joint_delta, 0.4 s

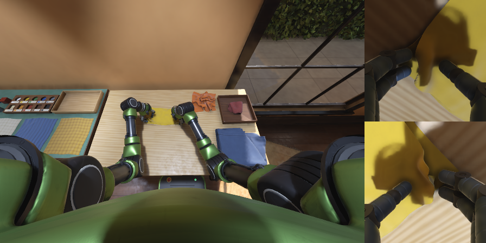R joints -26 11 91 15 -65 155, 529 30 822, -1 -1 -100, -66 -75 2, 33, tips 0 -26 146, 12 25 147, -12 24 146. L joints 11 9 93 35 -83 118, 552 253 821, -1 1 -100, 61 -79 -2, 33, tips 0 26 146, 12 -24 146, -12 -25 147. Torso joints 638. Base. Head 0 62. Camera 98 1 1625, 47 0 -88, 0 -100 0

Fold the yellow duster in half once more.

R500500500500501499492t500505499i500495500m500496500 L500499500500501499490t500494499i500505500m500505500 B500500500
